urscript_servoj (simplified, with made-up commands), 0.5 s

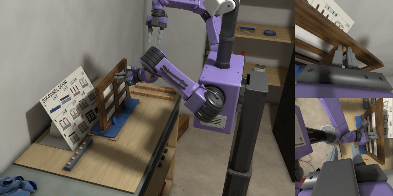R joints 156 43 61 100 3 -105 -6, 397 -122 1347, 1 34 -94, 100 0 1, 40. L joints 122 -10 51 92 -120 -70 -4, 595 -121 1117, 93 -17 -32, 2 -87 50, 14. Torso joints 830. Base. Camera -21 1411 1924, 24 -84 -49, -96 -29 3
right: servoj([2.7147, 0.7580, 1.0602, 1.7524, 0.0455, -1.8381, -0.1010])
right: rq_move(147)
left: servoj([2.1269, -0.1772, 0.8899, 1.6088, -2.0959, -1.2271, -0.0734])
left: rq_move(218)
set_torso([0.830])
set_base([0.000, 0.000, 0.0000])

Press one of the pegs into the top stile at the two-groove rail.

right: servoj([2.7170, 0.7588, 1.0608, 1.7547, 0.0463, -1.8380, -0.0992])
left: servoj([2.1518, -0.1942, 0.8871, 1.6840, -2.0984, -1.3240, 0.0288])
left: rq_move(255)
set_base([0.000, 0.000, 0.0002])
